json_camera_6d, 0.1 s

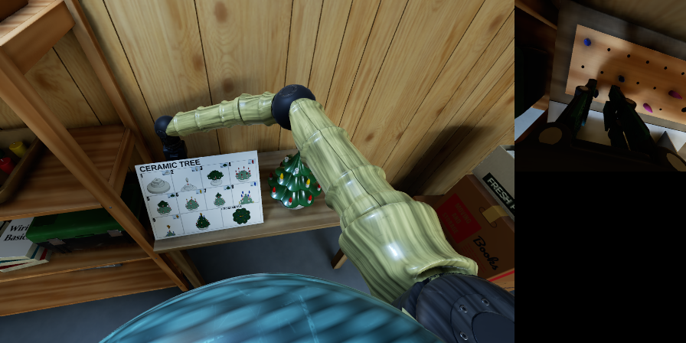R -324 -6 1010, 0 66 75, 99 -12 10, 24. Base. Head -19 49. Camera 846, 0 -65 -76
{"arm": {"position": [-0.324, -0.006, 1.010], "rotation": [-0.158, -0.741, 0.653, 0.987, -0.121, 0.101], "gripper": 0.024}, "base": [0.000, 0.000, 0.000], "head": [-0.328, 0.861]}

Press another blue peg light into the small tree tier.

{"arm": {"position": [-0.329, -0.004, 1.013], "rotation": [-0.168, -0.745, 0.645, 0.986, -0.125, 0.112], "gripper": 0.024}, "base": [0.000, 0.000, 0.000], "head": [-0.325, 0.860]}
